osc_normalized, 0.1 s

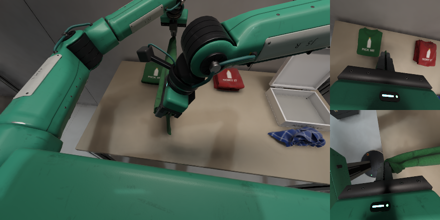R 331 53 1166, -4 39 -92, 100 2 -4, 2. L 813 61 1164, 50 1 -86, 1 -100 0, 3. Base. Head 8 55. Camera 128 10 1474, 56 8 -82, 14 -99 0

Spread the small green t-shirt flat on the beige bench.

[0.003, -0.062, 0.056, 0.000, 0.009, 0.000, 0.98, 0.000, -0.063, 0.055, 0.003, -0.017, 0.000, 1.00, 0.000, 0.000, 0.000, 0.000, 0.000]
